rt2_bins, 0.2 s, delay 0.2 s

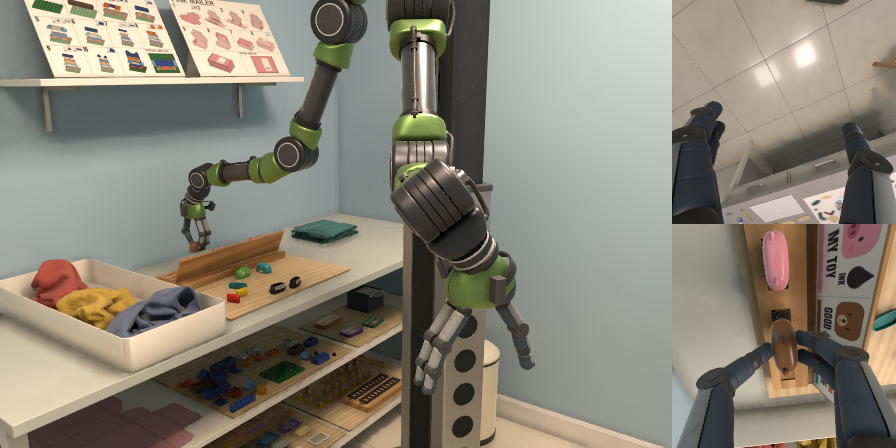R 442 -610 113, -3 5 -100, -54 84 6, 21, tips 0 -19 144, 12 18 147, -12 19 146. L 253 740 271, 0 0 -100, -100 0 0, 126, tips 0 75 145, 12 -74 147, -12 -74 147. Base. Camera 662 1355 632, -33 -92 -23, -94 34 -1

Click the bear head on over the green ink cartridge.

0 128 128 114 128 128 122 243 128 128 128 128 128 128 128 128 128 128 128 128 128 128 128 0 128 128 128 128 128 128 128 128 128 128 128 128
